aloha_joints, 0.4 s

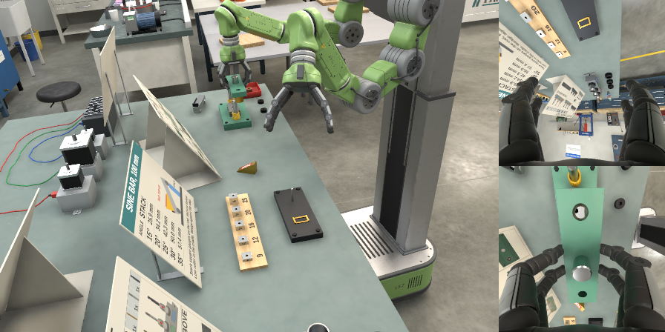R joints -1 2 87 27 113 156 -60, 549 -186 178, 0 0 -100, -99 10 0, 47, tips 19 -31 145, 18 31 146, -18 31 146, -18 -32 146. L joints 14 10 48 90 86 151 53, 536 435 284, 30 57 -77, -88 47 0, 126, tips 18 74 147, 18 -74 147, -18 -74 147, -18 74 147. Torso joints 760. Base. Camera 851 1256 737, -18 -82 -54, -96 27 -8
[0.250, 0.176, 0.831, 1.565, 1.500, 2.640, 0.929, 1.00, 0.018, 0.074, 0.147, 0.018, -0.074, 0.147, -0.018, -0.074, 0.147, -0.018, 0.074, 0.147, -0.026, 0.035, 1.520, 0.465, 1.973, 2.723, -1.040, 0.37, 0.019, -0.031, 0.145, 0.018, 0.031, 0.146, -0.018, 0.031, 0.146, -0.018, -0.032, 0.146, 0.760, 0.000, 0.000, 0.000]

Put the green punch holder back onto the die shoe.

[0.253, 0.181, 0.818, 1.578, 1.494, 2.650, 0.918, 1.00, 0.018, 0.074, 0.147, 0.018, -0.074, 0.147, -0.018, -0.074, 0.147, -0.018, 0.074, 0.147, 0.116, 0.081, 1.522, 0.413, 1.992, 2.696, -1.159, 0.25, 0.019, 0.011, 0.124, 0.018, -0.025, 0.111, -0.018, -0.025, 0.111, -0.018, 0.025, 0.111, 0.761, 0.000, 0.000, 0.000]
